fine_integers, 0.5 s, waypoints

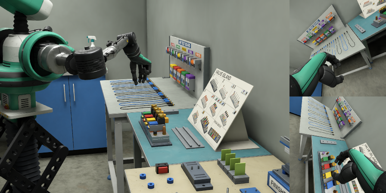R 408 -305 253, 1 -1 -100, 95 32 1, 30, tips 15 24 124, 24 69 125, 6 70 125, -10 40 66, -21 39 60. L 403 304 255, 1 1 -100, -94 35 -1, 30, tips 15 -25 124, 24 -69 125, 6 -70 125, -10 -41 66, -21 -39 59. Base. Camera -592 -1512 582, 63 74 -25, 76 -65 -2
40848,-30479,25311,18260,25392,-43,3042,1465,2374,12450,2380,6862,12482,632,6969,12544,-992,4045,6581,-2144,3915,5953,40290,30389,25513,-17883,25715,-5,2987,1495,-2452,12428,2418,-6899,12512,611,-6977,12550,-983,-4063,6577,-2140,-3885,5943,0,0,0

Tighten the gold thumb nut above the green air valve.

40800,-30540,25415,18131,25583,-106,3086,1437,2381,12458,2380,6879,12486,630,6974,12541,-995,4019,6513,-2074,3925,5916,40358,30404,25480,-17883,25717,4,3016,1469,-2432,12460,2416,-6904,12510,622,-6977,12482,-986,-4076,6552,-2122,-3909,5951,-28,7,3
